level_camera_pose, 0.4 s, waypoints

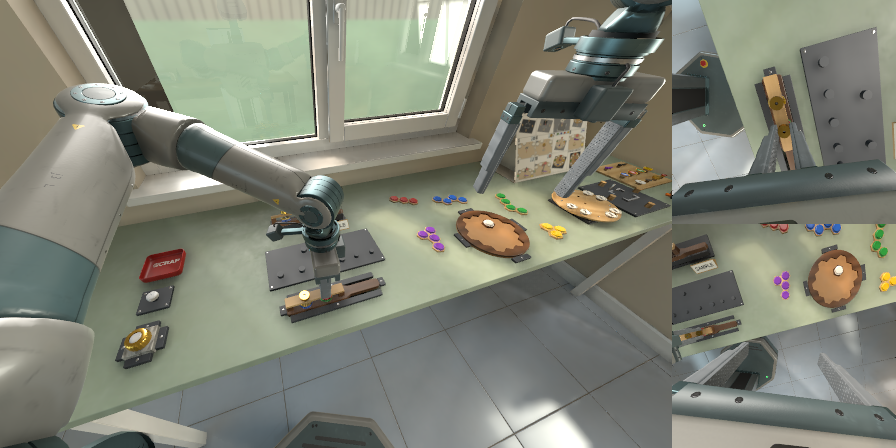R 325 218 334, 0 100 0, 100 0 -9, 128. L -28 485 300, 0 100 0, -21 0 98, 21. Camera 539, 0 68 74, 100 0 0
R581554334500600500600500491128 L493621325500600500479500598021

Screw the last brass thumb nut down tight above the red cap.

R581554333500600500600500491128 L493621325500600500482500598033
